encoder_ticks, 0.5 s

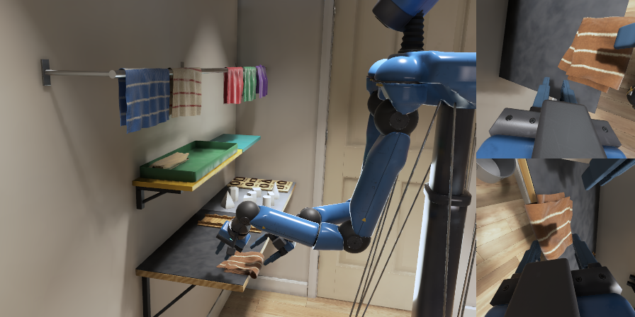R joints -51 0 94 -40 -66 -31, 472 61 809, 74 -1 -67, 67 -2 74, 65. L joints 3 8 97 24 -78 -97, 582 156 841, 45 -37 -81, -88 -3 -48, 25. Torso joints 667. Base. Camera 213 1439 1468, 24 -95 -22, -97 -25 2
1467,2053,3122,1595,1292,1699,65,2086,2136,3153,2321,1159,947,25,667,0,0,2048

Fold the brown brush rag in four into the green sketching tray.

1467,2053,3122,1595,1292,1699,65,2045,2200,3068,2310,1127,1155,25,667,0,0,2048
